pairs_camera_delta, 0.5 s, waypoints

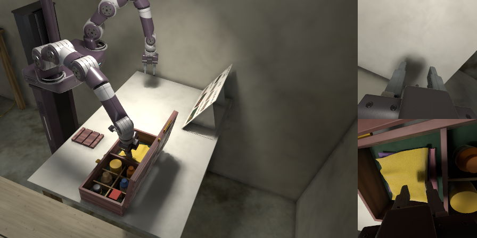R -225 155 1283, -1 57 82, -36 76 -54, 34. L -185 -300 1711, -10 75 66, -99 -9 -6, 44. Base. Camera 1060, 11 -75 -66

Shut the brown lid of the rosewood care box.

R: position x=+16 y=-94 z=-52 rotation rx=-18.3 ry=+3.9 rz=-4.8 | L: position x=+1 y=-5 z=-4 rotation rx=-0.1 ry=+0.0 rz=+0.0 | base forward=+0 left=+0 turn_left=+0.0
